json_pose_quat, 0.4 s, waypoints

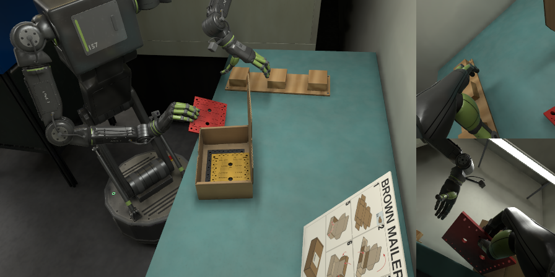R 396 138 908, 66 74 -13, 8 10 99, 0, tips 17 39 123, 21 55 126, 3 52 125, -12 50 121, -27 49 109. L 413 364 960, 0 -1 -100, -79 -61 1, 96, tips 15 36 106, 21 -130 107, 4 -130 108, -12 -131 105, -30 -124 85. Base. Camera 1219 -333 1690, -61 38 -69, 61 78 -11
{"right": {"position": [0.396, 0.138, 0.908], "rotation": [0.239, 0.266, 0.703, 0.616], "gripper": 0.000, "thumb": [0.017, 0.039, 0.123], "index": [0.021, 0.055, 0.126], "middle": [0.003, 0.052, 0.125], "ring": [-0.012, 0.050, 0.121], "little": [-0.027, 0.049, 0.109]}, "left": {"position": [0.413, 0.364, 0.960], "rotation": [0.004, 0.897, -0.442, 0.000], "gripper": 0.096, "thumb": [0.015, 0.036, 0.106], "index": [0.021, -0.130, 0.107], "middle": [0.004, -0.130, 0.108], "ring": [-0.012, -0.131, 0.105], "little": [-0.030, -0.124, 0.085]}, "base": [0.000, 0.000, 0.000]}

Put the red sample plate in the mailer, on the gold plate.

{"right": {"position": [0.399, 0.147, 0.941], "rotation": [0.263, 0.227, 0.717, 0.604], "thumb": [0.019, 0.076, 0.101], "index": [0.019, 0.028, 0.111], "middle": [0.005, 0.042, 0.119], "ring": [-0.011, 0.046, 0.119]}, "left": {"thumb": [0.015, 0.037, 0.106], "little": [-0.031, -0.125, 0.083]}}
